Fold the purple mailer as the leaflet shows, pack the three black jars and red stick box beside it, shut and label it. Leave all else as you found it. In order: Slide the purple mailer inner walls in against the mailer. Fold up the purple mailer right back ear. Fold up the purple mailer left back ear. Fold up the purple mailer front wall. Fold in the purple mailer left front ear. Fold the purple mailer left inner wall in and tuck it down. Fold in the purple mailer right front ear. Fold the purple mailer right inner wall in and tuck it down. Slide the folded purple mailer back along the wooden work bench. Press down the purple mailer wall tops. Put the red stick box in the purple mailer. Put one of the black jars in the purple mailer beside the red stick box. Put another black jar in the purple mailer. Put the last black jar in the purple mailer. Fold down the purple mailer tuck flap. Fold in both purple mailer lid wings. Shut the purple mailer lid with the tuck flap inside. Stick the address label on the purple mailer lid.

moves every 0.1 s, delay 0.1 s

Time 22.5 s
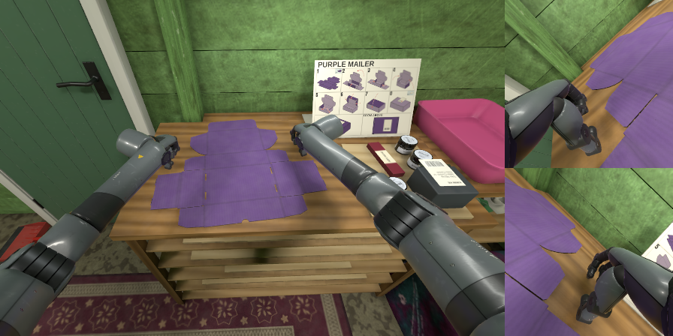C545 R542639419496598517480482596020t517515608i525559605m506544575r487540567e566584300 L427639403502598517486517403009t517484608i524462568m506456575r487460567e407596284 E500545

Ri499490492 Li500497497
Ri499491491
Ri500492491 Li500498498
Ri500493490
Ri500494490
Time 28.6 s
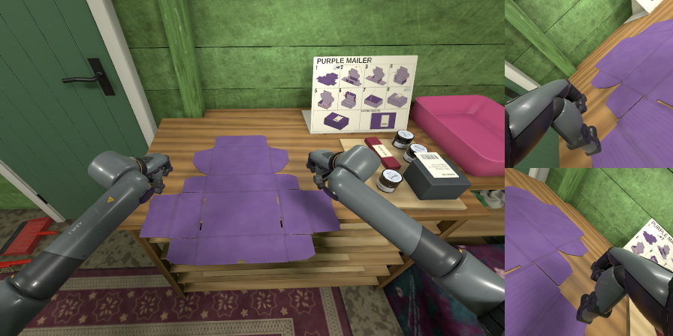C545 R547630372495599516475483595011t517515608i525542564m506544575r487540567e600599264 L432628368503599517483517403010t517484608i525458564m506456575r487460567e393602255 E500545

R495497504502478503500 L536496475501524502500
R495504507502475503500 L542508472501528502500
R494507507502474503500 L545511471502529502500
R494507506502473503500 L546511470502530502500
R494507506502473504500 L546510469502531503500
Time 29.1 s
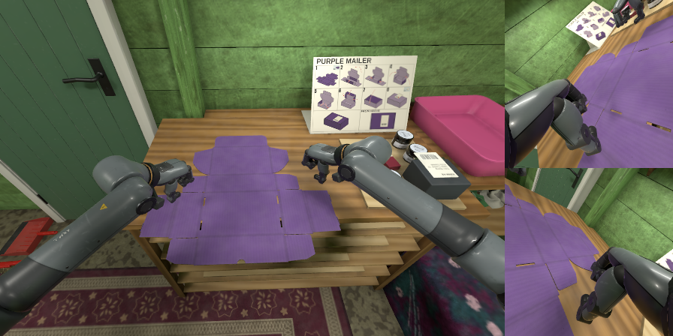C545 R543630375484598516439478576011t517515608i525542564m506544575r487540567e605590269 L452628354506598518441518421011t517484608i525458564m506456575r487460567e387598253 E500545

R494508507502473504500 L546510470502531503500
R493509507503473504500 L546511470502530502500
R493509507503473504500 L546511470502530502500
R492509506502473503500 L545511470501530502500
R492508506502475503500 L540512474501526502500
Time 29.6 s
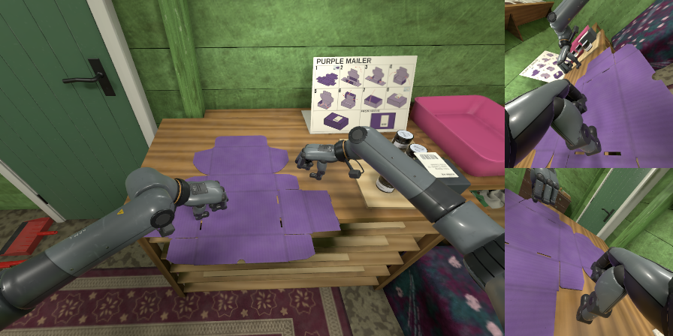C545 R539634378471595509412470537011t517515608i525542564m506544575r487540567e598587281 L476633338511598517408516465011t517484608i525458564m506456575r487460567e386594258 E500545

R492509505502477502500 L532515479501521501500
R493512503502483501500 L518519488500513501500
R493513502501488501500 L508521494500506500500
R496509501 L502517498
R498503500 L500512500
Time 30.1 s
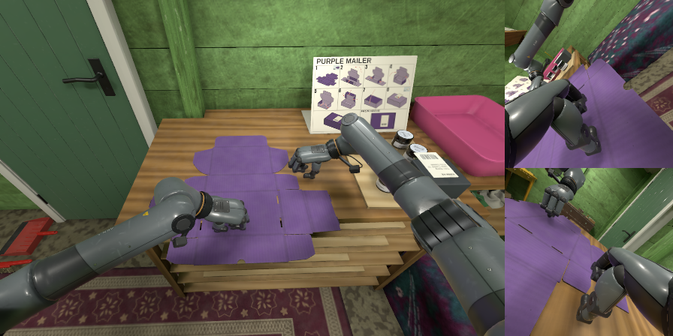C545 R535639380465594502406465506011t517515608i525542564m506544575r487540567e581584295 L487642330513598515401515491011t517484608i525458564m506456575r487460567e391596265 E500545

L500510501
R499501500 L500511501
R492501500 L500508501
R483501498
R479502497 L500505500
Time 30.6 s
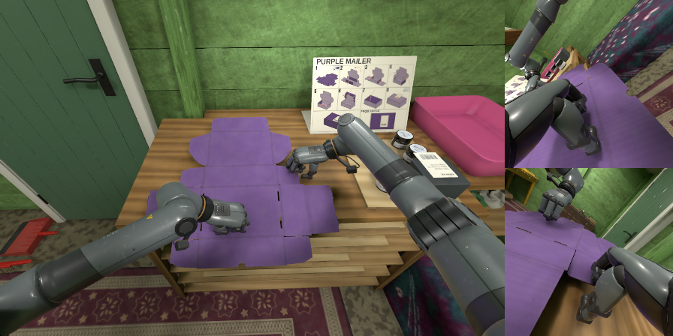C545 R532640380466594502406466506011t517515608i525542564m506544575r487540567e579584296 L487645331513598516401515491010t517484607i525458564m506456575r487460567e392598265 E500545

R480503498 L500503500
R487502499 L500495502
L500486505
L500483511
L500485518
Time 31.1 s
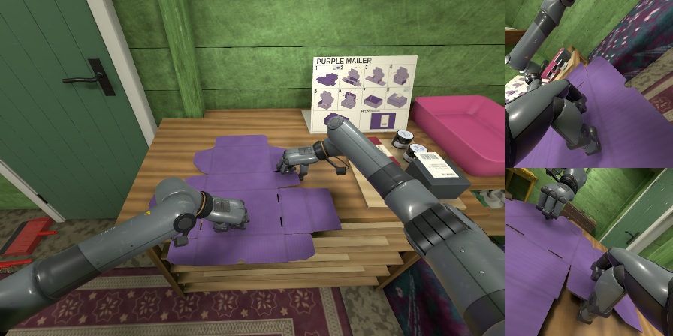C545 R526640379466594502406466506011t517515608i525542564m506544575r487540567e579586295 L487642331513598515401514491010t517484607i525458564m506456575r487460567e392597265 E500545

L499491528
L499496536
R500501501 L499501537
L499503534
L499509522
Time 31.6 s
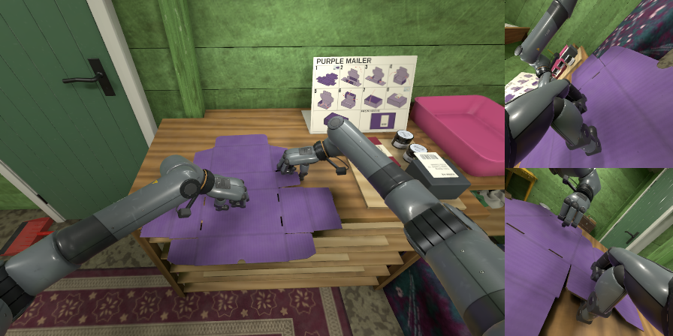C545 R526640379466594502406466506011t517515608i525542564m506544575r487540567e579586295 L487639348513598515401515491011t517484608i525458564m506456575r487460567e396594275 E500545

L499514509
L499510502
hold
L500502500
hold
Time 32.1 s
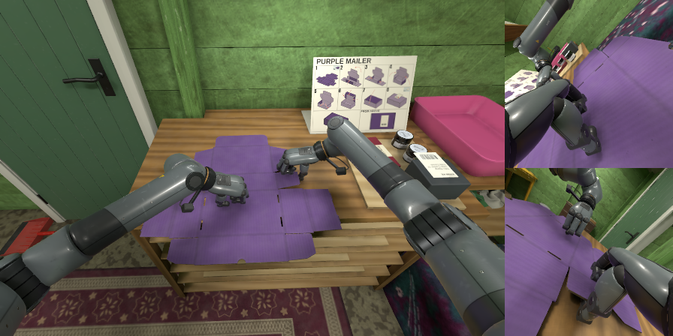C545 R526640379466594502406466506011t517515608i525542564m506544575r487540567e578586295 L487642352513598515402515491010t517484607i525458564m506456575r487460567e400595278 E500545

hold
L499504500
L499506499
L499507499
L499507499
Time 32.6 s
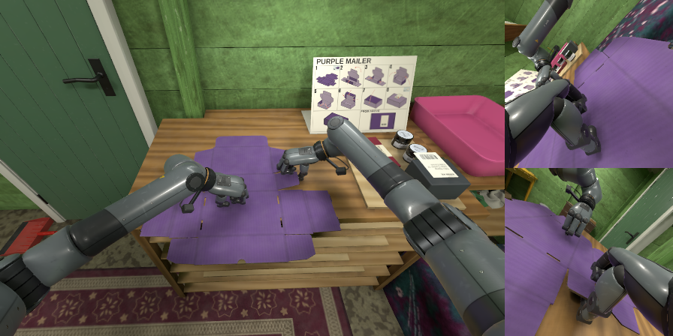C545 R526640379466594502406466506011t517515608i525542564m506544575r487540567e578586295 L487643353513598516401515491010t517484607i525458564m506456575r487460567e400595278 E500545

L498508499
L498509499
Lt501502501
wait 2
R494490499
R487480498
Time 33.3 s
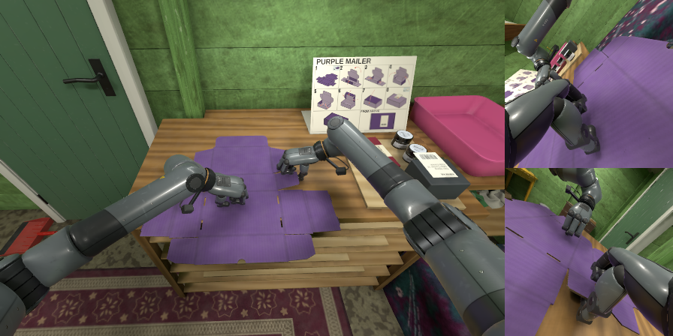C545 R526640379466594502406466506011t517515608i525542564m506544575r487540567e578586296 L486643353512598516401514491009t516482607i525458564m506456575r487460567e400595279 E500545

R481477498
R478482499
R474487500e497496504
R471492500
R470498500
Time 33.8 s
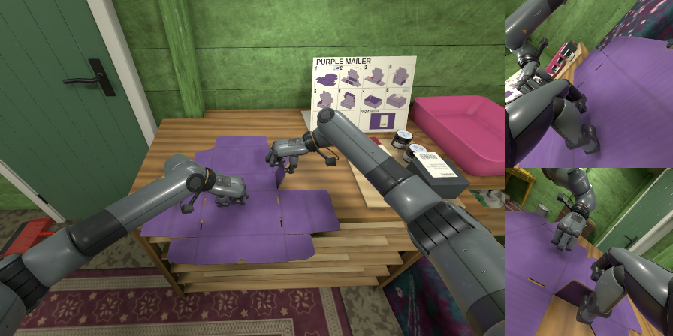C545 R516630378466594502406466506012t517515608i525542564m506544575r487540567e580585295 L486643353512598516401514491009t516482607i525458564m506456575r487460567e400595279 E500545

R471505500
R475511500
R479514501
R484515501
R488515501
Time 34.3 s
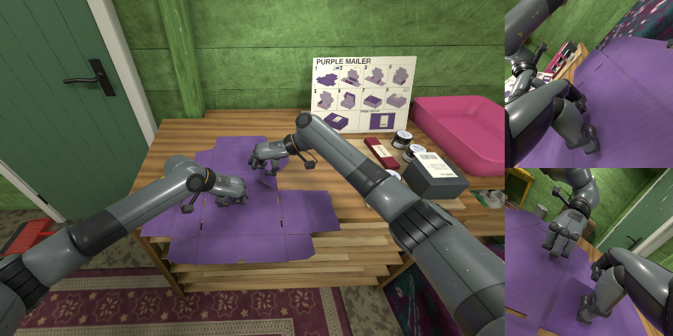C545 R501633378466594502406466506012t517515608i525542564m506544575r487540567e573586298 L486643353512598516401514491009t516482607i525458564m506456575r487460567e400595279 E500545

R491515500
R494515501
R496511501
R499505501
R504494501
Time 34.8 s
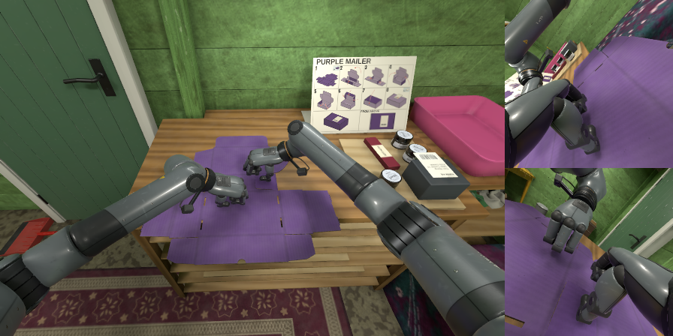C545 R497639378466594502406466506011t517515608i525542564m506544575r487540567e568588298 L486643353512598516401514491008t516482607i525458564m506456575r487460567e400595279 E500545

R509485501
R514481502
R518484502
R520488502e515493499
R521491502
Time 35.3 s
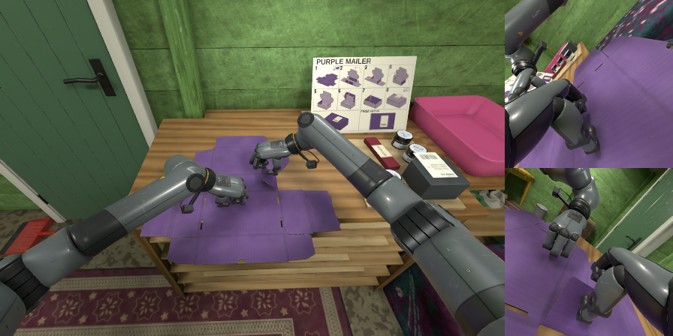C545 R504631378466594502406466506011t517515608i525542564m506544575r487540567e573587297 L486643353512598516401514491008t516482607i525458564m506456575r487460567e400595279 E500545

R521495502
R520495501 L499506499
R511482499 L498491499499500499500
R500468495501500498500 L496475501
R490471482503500495500 L487469505499500497500
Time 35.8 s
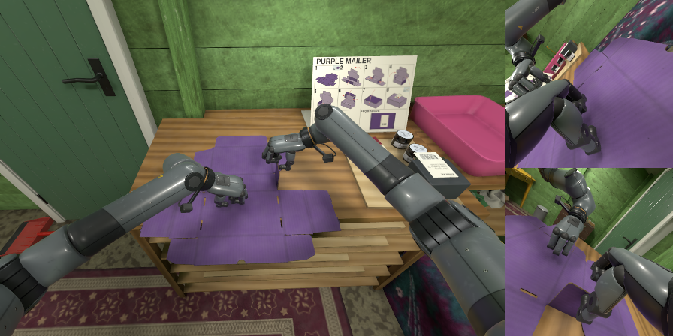C545 R513624377466594502406466506011t517515608i525542564m506544575r487540567e580584295 L486640352512598515401514491010t517484608i525458564m506456575r487460567e399595278 E500545

R483484467505500492500 L475477507498500496500
R479495458506500490500 L465487511497500494500
R477501455507500489500e523500484 L460493514496501493500
R478507454505500492500 L457496516496501493500
R480510454503500495500 L457496516496500493500
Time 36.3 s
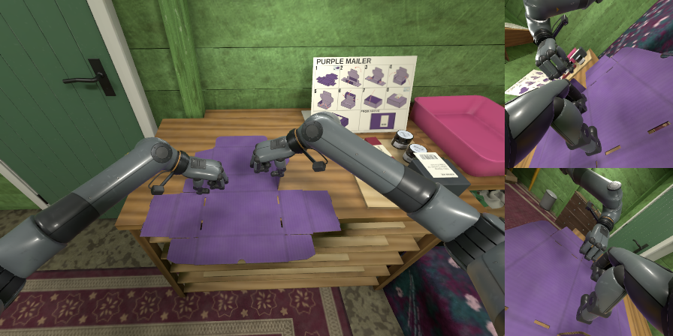C545 R505618361481597511402480504011t517515608i525542564m506544575r487540567e592584288 L472631357520597511403521490011t517485608i525458564m506456575r487460567e394590277 E500545

R484514455 L457496515496500493500
R486518455501500499500 L458497516496500494500
R487521459 L463502519497500495500
R489521465 L469508522498500496500
R493525476 L477515526
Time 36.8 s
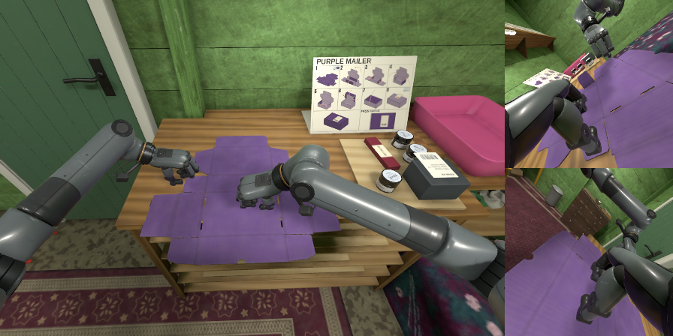C545 R495626336486598515401485504011t517515608i525542564m506544575r487540567e598589279 L449630367533594504406533489011t517485608i525458564m506456575r487460567e394588279 E500545

R496528487 L484519527
R499531494 L493521520
R500530498 L499519510500500501500
R500519499 L501512503
hold
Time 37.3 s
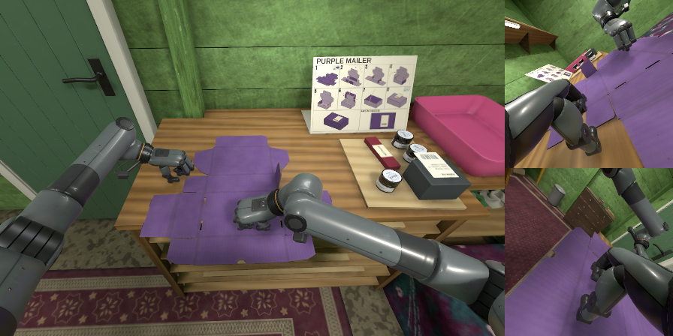C545 R494641330486598514401485504011t517515608i525542564m506544575r487540567e597595273 L444639377534594503407534489011t517485608i525458564m506456575r487460567e405586290 E500545

L500500500500500500500
hold
hold
R500504500 L500501500
R500506500
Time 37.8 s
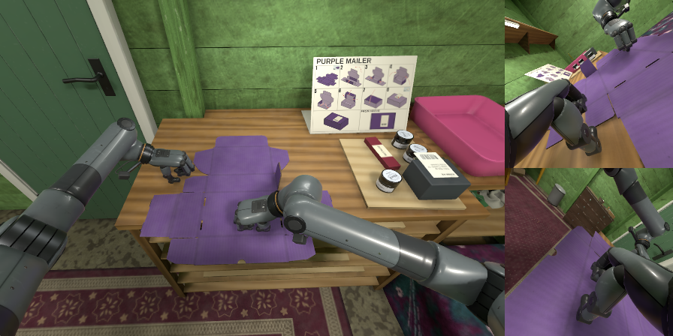C545 R494641330486598515401485504011t517515608i525542564m506544575r487540567e597596273 L444639377534594503407534489011t517485608i525458564m506456575r487460567e405586291 E500545

R499507500
R499509501
R499510501
R500509501 L501501500
L509501500
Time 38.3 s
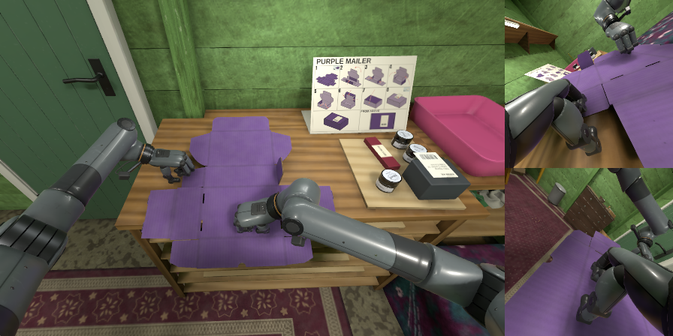C545 R493644331486598515401485504011t517515608i525542564m506544575r487540567e596597273 L444639377534594503407534489011t517485608i525458564m506456575r487460567e405586291 E500545

L517502500
R500505500 L522502500
R500504501 L520502500
R499496502 L512501500
R499487505499500501500 L505501501
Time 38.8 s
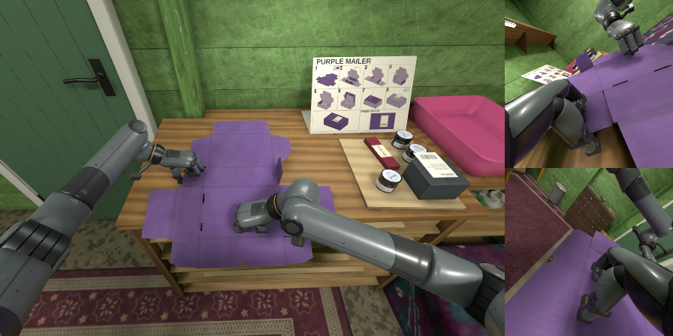C545 R494644331486598515401486504011t517515608i525542564m506544575r487540567e596597273 L452640377534594503407534489011t517485608i525458564m506456574r487460567e406588291 E500545

R499482512499500501500 L501501501
R500485519498500500500
R499491529497500500500
R499497537497500500500
R499501539497500500500
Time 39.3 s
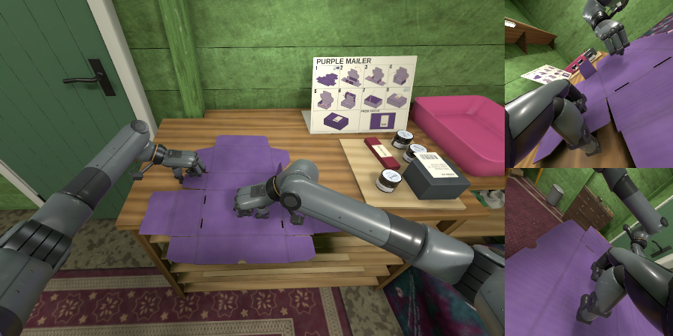C545 R493638339486598512401485505011t517515608i525542564m506544575r487540567e594593279 L453640377534594503407534489011t517485608i525458564m506456575r487460567e407588290 E500545

R499503535497500500500
R499508523
R500513510
R501510503500501500500
R501505501
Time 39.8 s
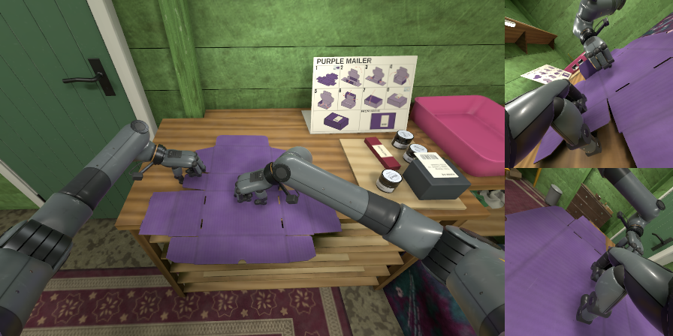C545 R493641353486599508401486505011t517515608i525542564m506544575r487540567e585592287 L453640376534594503407534489011t517485608i525458564m506456575r487460567e407588290 E500545

R500503500500500500500
hold
hold
R501504499
R502507498
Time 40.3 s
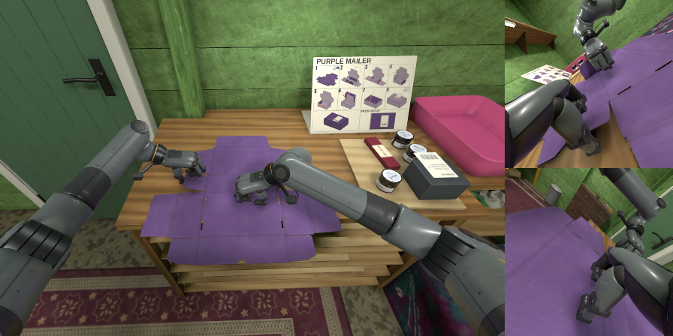C545 R493642353486599507401486506011t518516608i525542564m506544575r487540567e585592287 L453640377534594503407534489011t517485608i525458564m506456575r487460567e407588290 E500545

R503510498
R503513497
R503514497
R503516497
hold
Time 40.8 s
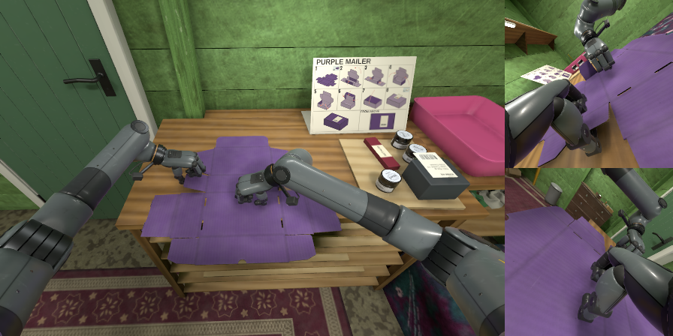C545 R493643353487599509401486505009t516518607i525542564m506544575r487540567e585592288 L453640377534594503407534489011t517485608i525458564m506456575r487460567e407588291 E500545

hold
hold
L507490502500501500500e495495501
R503517498 L514480502e494494500
L520478502
R502518498 L523483502
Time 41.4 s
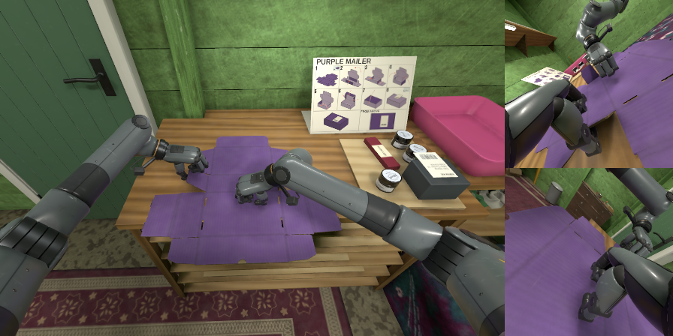C545 R494643353488599509401487505008t516519607i525542564m506544575r487540567e585592288 L457634377534594503406534490012t517485608i525458564m506456575r487460567e406587291 E500545

L527488503
L529494503
L530501503
L529508503
L526512503
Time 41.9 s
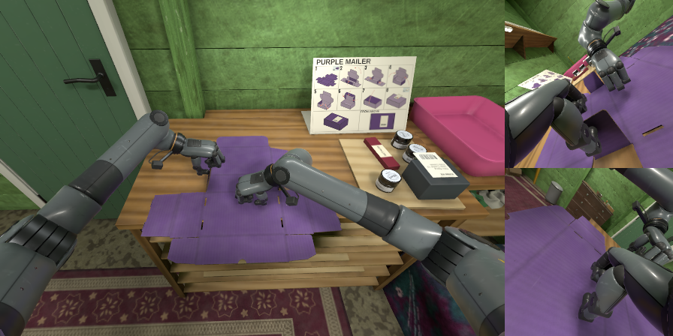C545 R494643354488599509401487505008t515518607i525542564m506544575r487540567e585592288 L471630377534594503406534490012t517485608i525458564m506456575r487460567e408587293 E500545

L520515503
L515517503
L511517503
L507517502
L505516502
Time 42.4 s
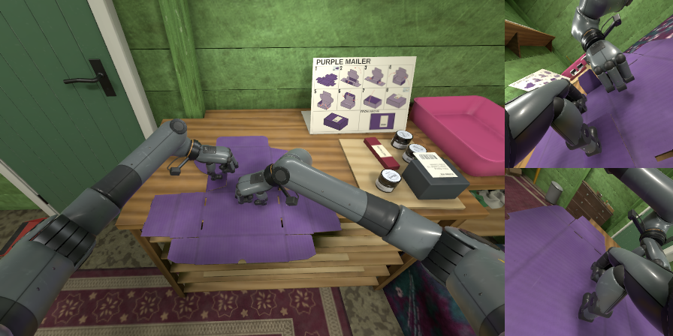C545 R494643354488599509401487505008t515518607i525542564m506544575r487540567e585592288 L480636377534594503407534490011t517485608i525458564m506456575r487460567e415590294 E500545

L502509502
L498499502
L493489502e490494500
L488483502
L483483502
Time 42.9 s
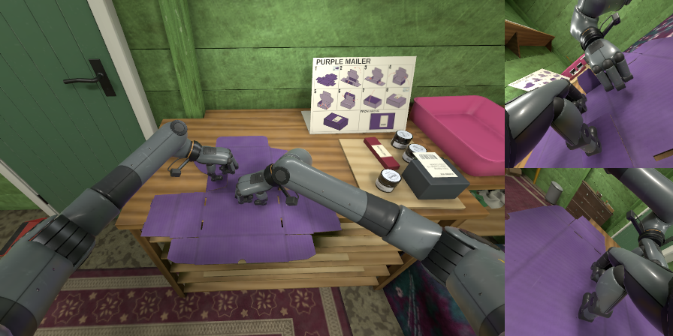C545 R493643354488599509401487505008t515519607i525542564m506544575r487540567e585592288 L479635377534594504406534490011t517485608i525458564m506456575r487460567e414590294 E500545

L480487502
L478491502
L479494502
L481492502
L485486501
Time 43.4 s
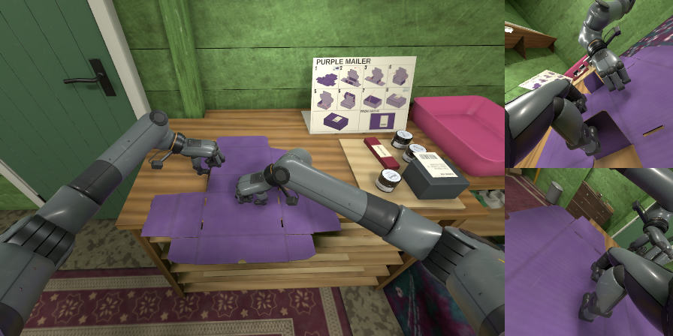C545 R494643354488599509401487505008t515518607i525542564m506544575r487540567e585592288 L469628377534594504407534490011t517485608i525458564m506456575r487460567e408587293 E500545

L493477498
L501472490
L508479472
L513492455500497500500e467506464
L514503446500488499500
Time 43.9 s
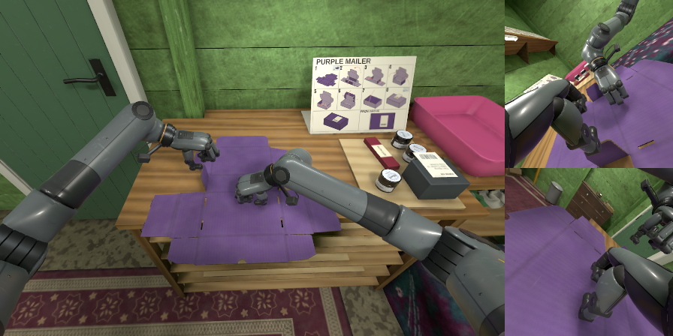C545 R493643353488599509401487505008t516519607i525542564m506544575r487540567e585592288 L468617368533594504406534490011t517485608i525458564m506456575r487460567e400585288 E500545

L514508444499481499500
L513510449500478498500
L512510456500478498500
L512512459500479498500
R502519498 L513514463501480498500e499519453
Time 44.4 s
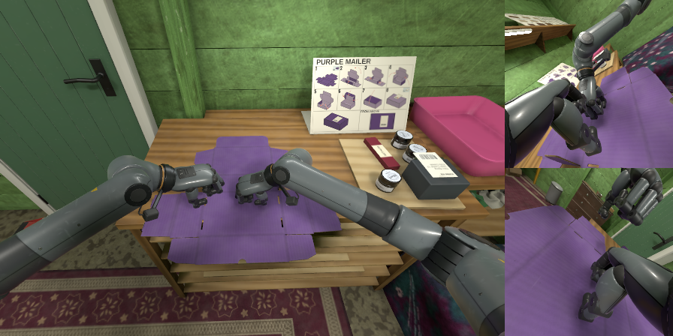C544 R494643354488599509401487505008t515518607i525542564m506544575r487540567e585592288 L474619340531594517417535457011t517485608i525458564m506456575r487460567e382587260 E500545

L514517464501480498500e514535449
L515520465501479498500
L517525465501477498500
L519529464502475499500
L520531461502473499500
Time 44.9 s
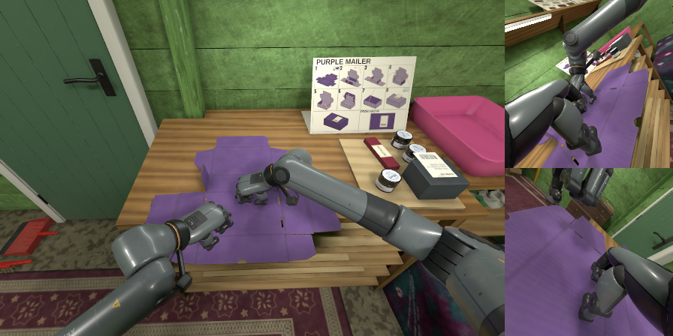C545 R494643354488599509401487505008t515518606i525542564m506544575r487540567e585592288 L482628320526592530441540430011t517485608i525458564m506456575r487460567e393606229 E500545

L518528465501476500500
L512517481501486501500
L505508496
hold
L499503503499500500500
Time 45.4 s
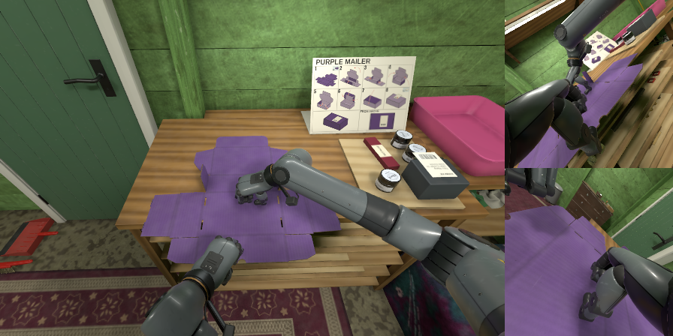C544 R493643354488599509401487505007t515519606i525542564m506544575r487540567e585592288 L487636309517591539463542417011t517485608i525458564m506456575r487460567e424612196 E500545

L500506503
L502515506
L503523509499500499500
L503523511
L502518514
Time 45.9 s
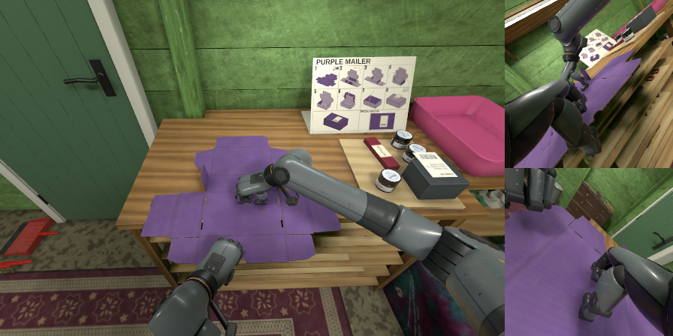C544 R494643354488599509401487505008t515519606i525542564m506544575r487540567e585592288 L488641310517591538463542417011t517485608i525458564m506456575r487460567e425613197 E500545

L501510519
L500500521499499500500
L499488516498497501500
L499478512498495501500
L498474512498495501500
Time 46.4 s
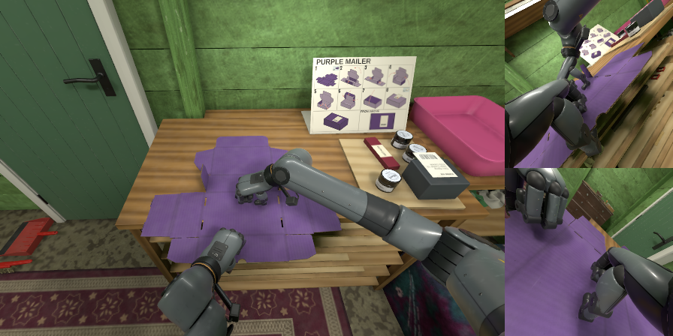C545 R494643353488599509401487505008t515518606i525542564m506544575r487540567e585592288 L488643317516591537465541416011t517485608i525458564m506456575r487460567e427617204 E500545

L496473516497495501500
L492475520497494501500
L488479524497494501500e503509528
R502519498 L484484526497495501500e494508532
L481488527497495501500e488506535
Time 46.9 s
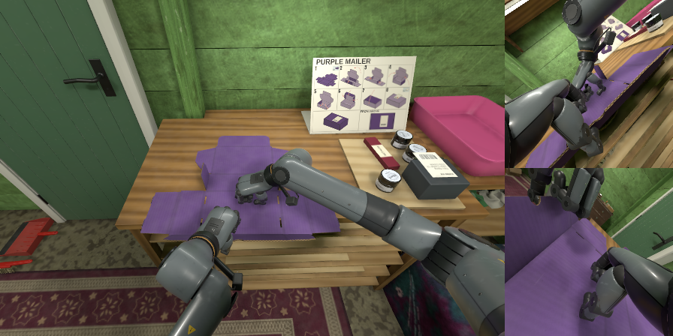C545 R493643354488599509401487505006t515520606i525542564m506544575r487540567e585592288 L484630326511593534474536410013t519487609i525458564m506456575r487460567e431621214 E500545

L479494528496494501500e492505533
L480499529495494501500
L482504530494494502500
L485508529493494502500e499502532
L490511526494494501500e496501529
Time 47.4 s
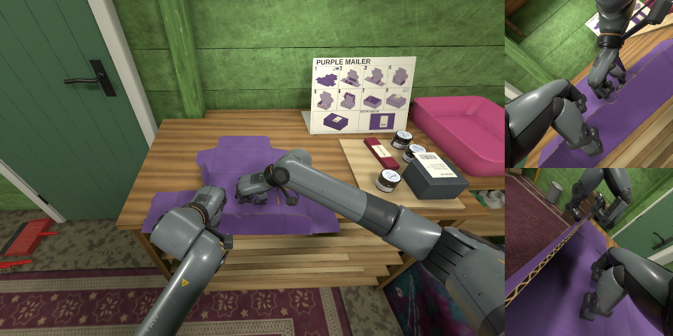C544 R494643354488599509401487505006t514520606i525542564m506544575r487540567e585592288 L476628338506596529482529406013t519487609i525458564m506456575r487460567e430624230 E500545

L494513523495495501500e496499525
L496514520495495501500e500499520
L497512516496496501500
L498508509
L499504502501501500500
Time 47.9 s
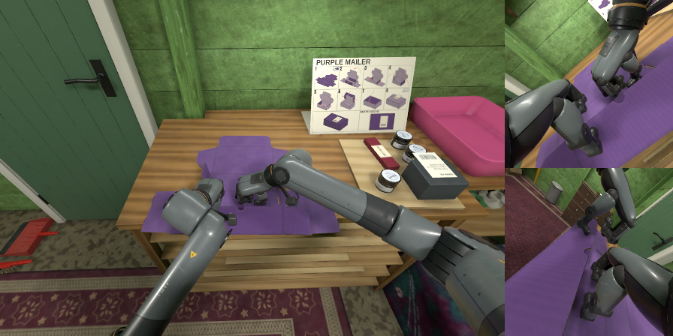C544 R494643354488599509401487505006t514520606i525542564m506544575r487540567e585593289 L473632347502598520491520402013t519487608i525458564m506456575r487460567e430624242 E500545

R502520498 L500498493504504500500
L502493485506506500500e497501476
L506492481506506499500e498500473
L509494480505507499500e494498474
L509494481505510499500e486496477
